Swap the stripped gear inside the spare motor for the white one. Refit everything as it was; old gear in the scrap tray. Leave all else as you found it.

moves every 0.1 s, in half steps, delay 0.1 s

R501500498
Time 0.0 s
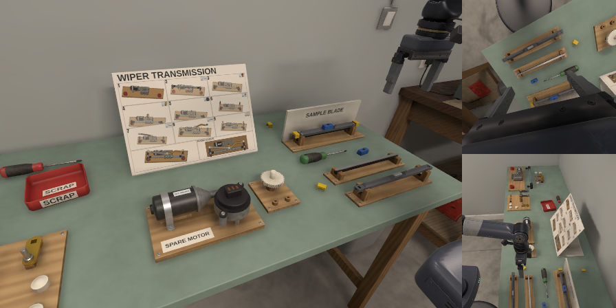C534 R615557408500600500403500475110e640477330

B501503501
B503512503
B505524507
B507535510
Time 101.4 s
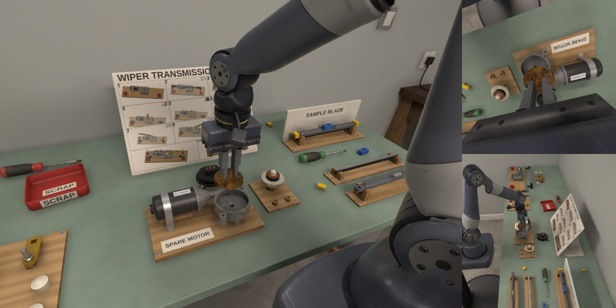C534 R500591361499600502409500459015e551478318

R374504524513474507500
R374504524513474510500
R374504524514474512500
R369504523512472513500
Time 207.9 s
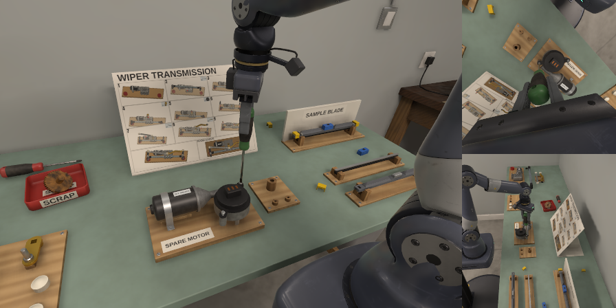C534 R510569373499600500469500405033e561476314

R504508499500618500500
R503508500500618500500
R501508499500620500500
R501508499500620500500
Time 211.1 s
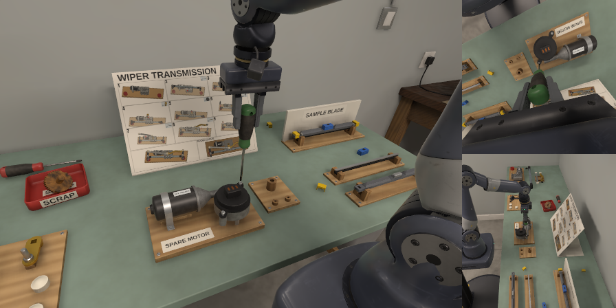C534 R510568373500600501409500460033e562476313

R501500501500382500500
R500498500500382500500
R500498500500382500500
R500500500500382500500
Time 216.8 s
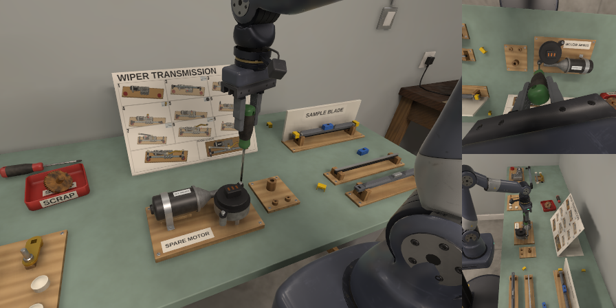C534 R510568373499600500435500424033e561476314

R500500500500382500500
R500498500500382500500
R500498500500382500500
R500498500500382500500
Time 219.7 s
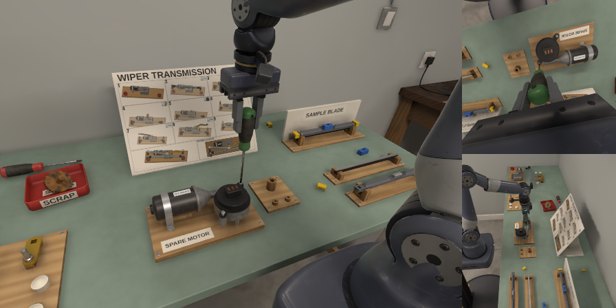C534 R510570373499600501406500465033e561476314

R501506499500618500500
R501506499499622501500
R501506499499620501500
R500506497500620500500
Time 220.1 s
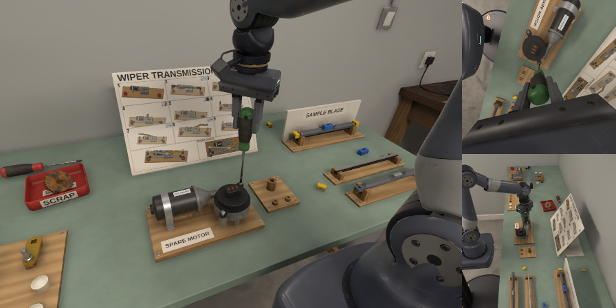C534 R510570373501600501414500552033e561476314

R500506497500618500500
R499506499500618500500
R500506500499620501500
R500506500499620501500
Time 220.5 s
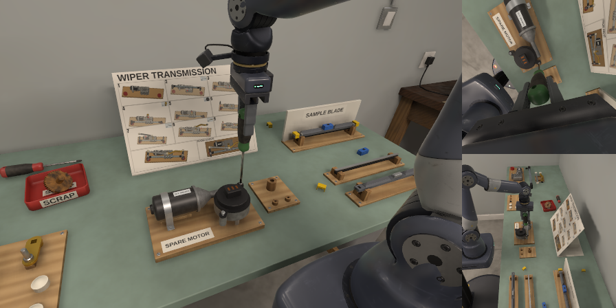C534 R510570372502600501487500599033e561476314

R500504500500610500500
R500496500500570500500
R501488499500518500500
R501488499500454500500
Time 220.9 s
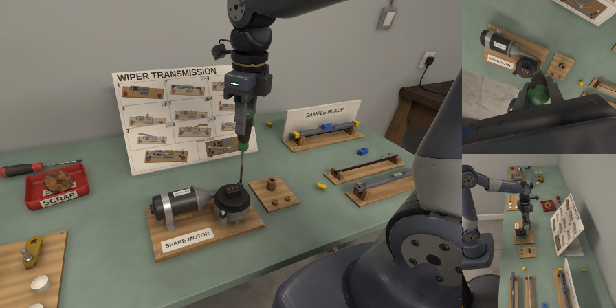C534 R509569372501600499548500588033e560476315

R503494500500406500500
R503498500500386500500
R504498499499382501500
R503498500499380501500
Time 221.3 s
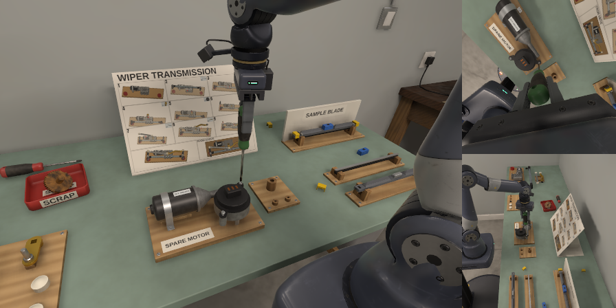C534 R510568372501600500481500598033e561476314

R504500502500382500500
R504500502500382500500
R503498500500382500500
R501498501500382500500
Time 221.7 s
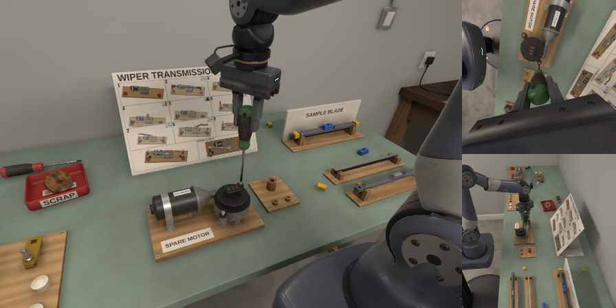C534 R510568372501600501412500547033e561476313

R501500501500380500500
R501500501500382500500
R501498501500382500500
R501498501500382500500
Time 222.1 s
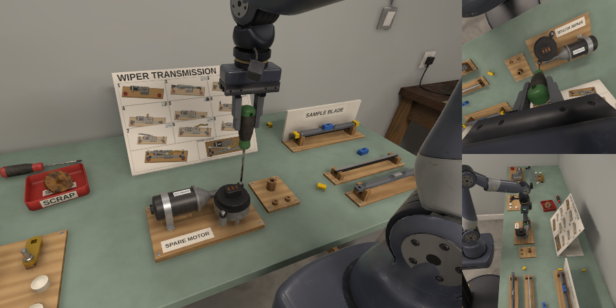C534 R510568373500600501408500460033e561476313

R501498501500380500500
R500500500500382500500
R500500500500382500500
R500498500500382500500
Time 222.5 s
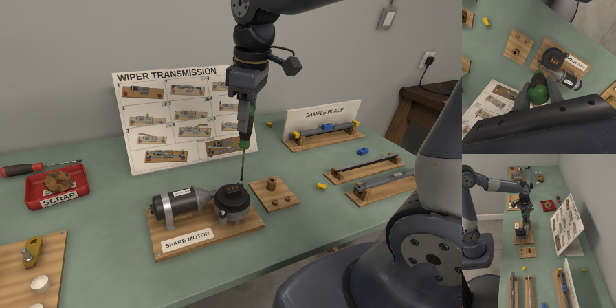C534 R510568373499600501474500403033e561476314

R500498500500382500500
R500500500500382500500
R500500500500384500500
R500498497500382500500
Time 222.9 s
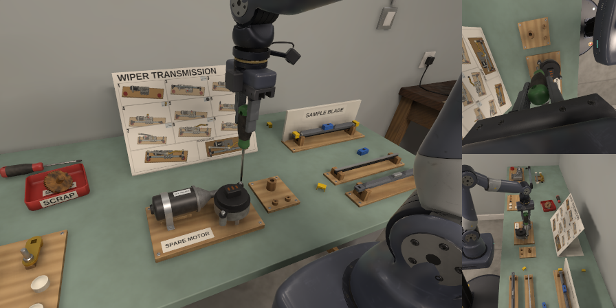C534 R509568373499600500559500419033e561476314

R500498497500388500500
R501498499500430500500
hold
R503498500500496500500
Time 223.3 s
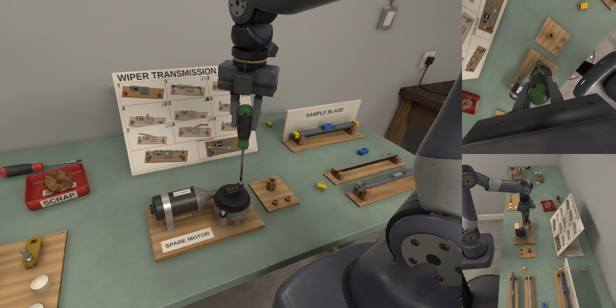C534 R509568373500600499596500471033e561476314

hold
hold
R500508500
R500516500499508501500
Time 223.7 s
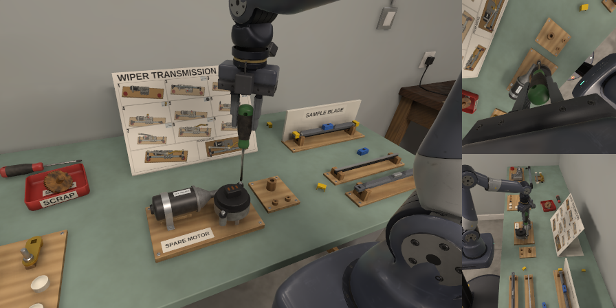C534 R509568373500600499596500472033e561476314

R501512501499550501500
R503504500500594500500
R503504500500616500500
R503504500500620500500
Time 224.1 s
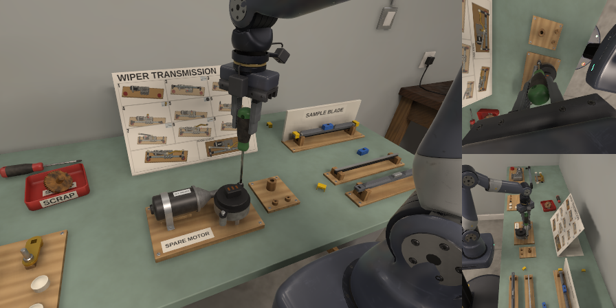C534 R509570373499600499572500431033e560476315

R503504500500618500500
R503504500500620500500
R503504500500622500500
R503504500500618500500
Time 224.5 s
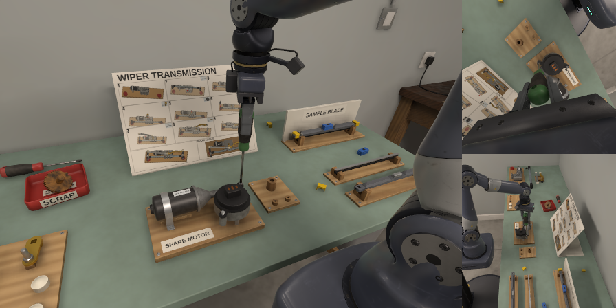C534 R510570373499600500491500400033e561476314

R504504499500618500500
R503504497500622500500
R503504497500620500500
R503504497499620501500
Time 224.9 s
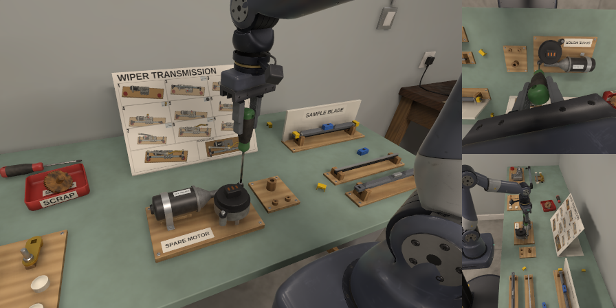C534 R510570373500600501417501445033e561476314

R503504497499620501500
R501504499500622500500
R500504497500622500500
R500504497499620501500
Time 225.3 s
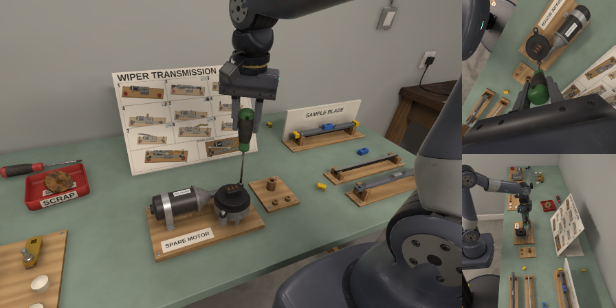C534 R510570373501600501405500532033e561476314

R501504499499618501500
R500504497499620501500
R499504499500618500500
R499504499500620500500
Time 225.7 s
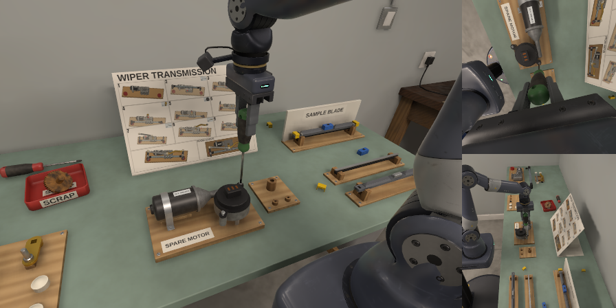C534 R510570372502600501465500594033e560476314

R500504500499622501500
R500502500500610503500
R500494500501568501500
R501488499500518500500
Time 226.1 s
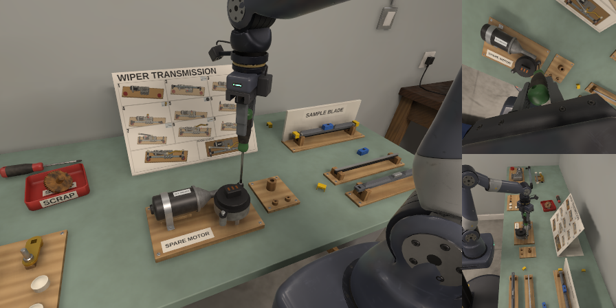C534 R510570372501600499545500589033e560476315

R501488499500454500500
R503494500500406500500
R503498500500386500500
R503498500499382501500
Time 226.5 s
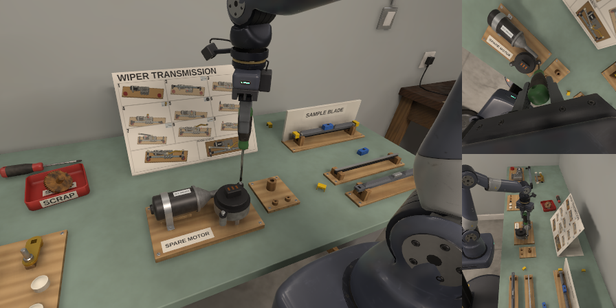C534 R510569372502600500504500600033e561476314

R503498500499382501500
R503500500500382500500
R503500500500382500500
R503498500500382500500
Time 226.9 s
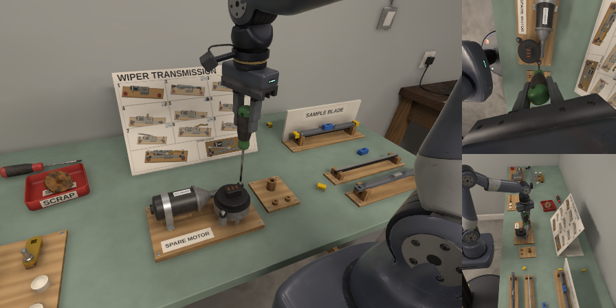C534 R510569372501600501424500565033e561476314

R503498503500382500500
R501500501500382500500
R501500501500382500500
R501498501500380500500
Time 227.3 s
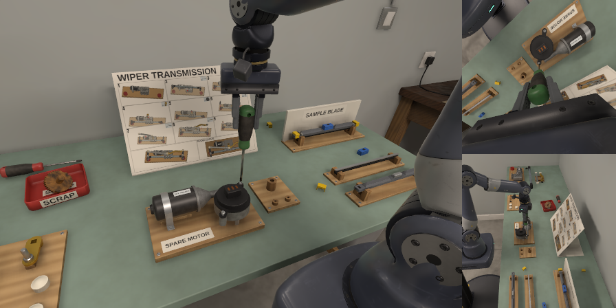C534 R510569373500600501402500482033e561476313

R501498501500382500500
R500498500500382500500
R500500500500382500500
R500500500500382500500
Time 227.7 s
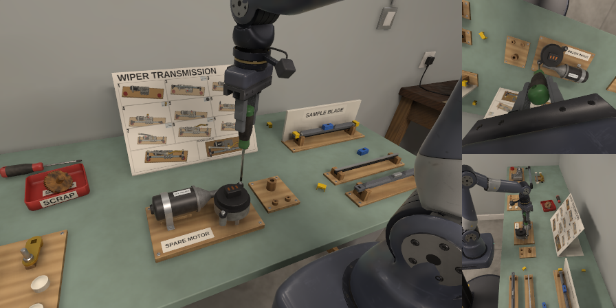C534 R510568373499600501453500412033e561476314

R500498500500380500500
R500498500500380500500
R501500499500382500500
R501500499500382500500
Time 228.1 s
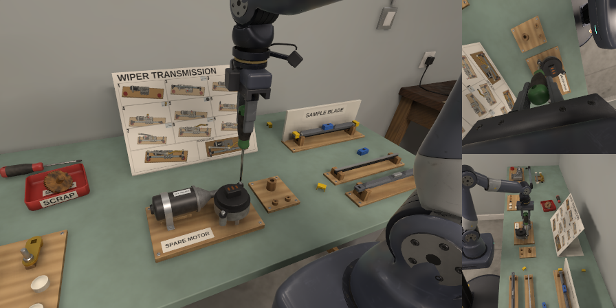C534 R509569373499600500540500408033e561476314

R501498499500382500500
R501498499500390500500
R501498499500432500500
R500498500500476500500
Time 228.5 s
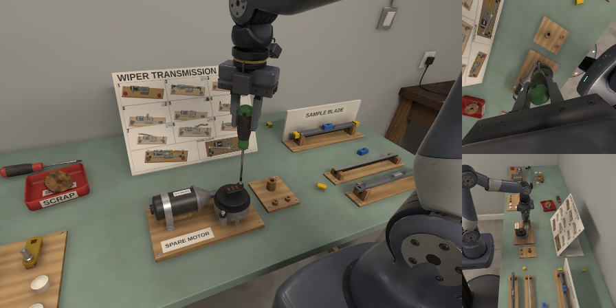C534 R509569373500600499594500467033e561476314

hold
hold
R504508499
R504516499499508501500
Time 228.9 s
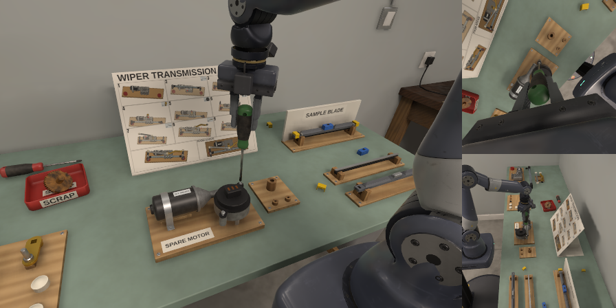C534 R509569373500600499596500471033e561476314

R503512500499550501500
R501506501500594500500
R501504501500616500500
R503504500500620500500
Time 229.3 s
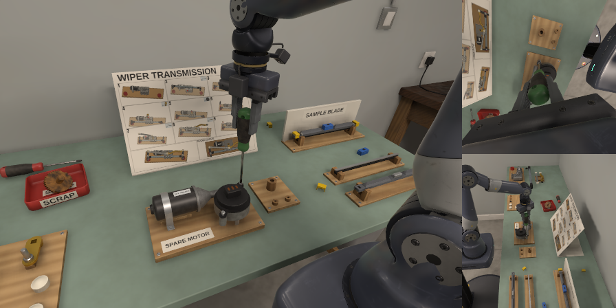C534 R509570373499600499572500431033e560476315

R504504502500618500500
R504504502500618500500
R503504500500620500500
R504504499500620500500
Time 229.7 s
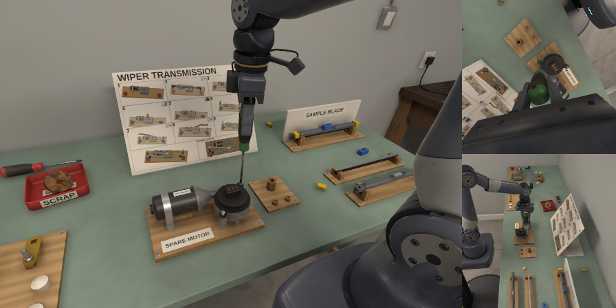C534 R510570373499600500491500400033e561476314

R504504499500620500500
R504504499500620500500
R503504500499620499500
R501504499499618499500
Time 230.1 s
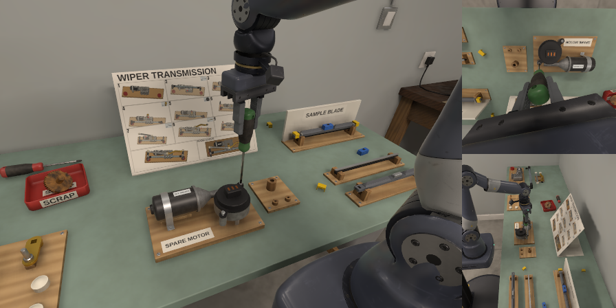C534 R510570373499600502417500445033e561476314

R503504497500620500500
R503504497500618500500
R503504497499620501500
R501504499499622501500
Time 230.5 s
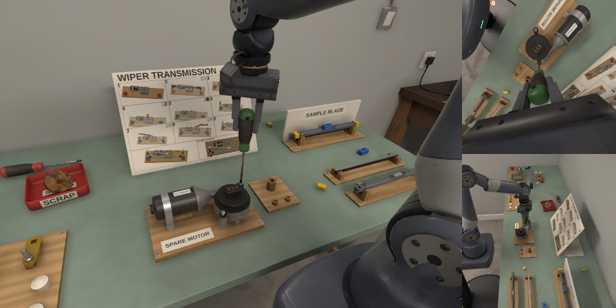C534 R510570373500600502405500531033e561476314

R500504497500620500500
R499504499499618499500
R500504500499620501500
R501504499499620501500
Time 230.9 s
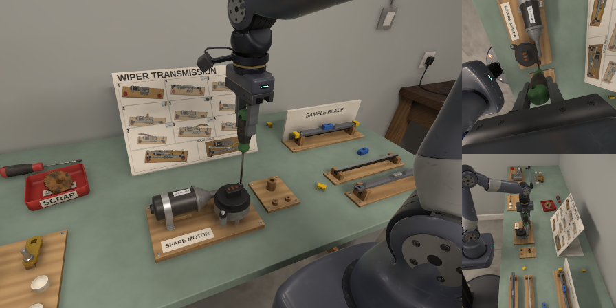C534 R510570372502600501465500594033e560476314

R500504497500620500500
R499504499500610500500
R500504500500568500500
R500504500500526500500
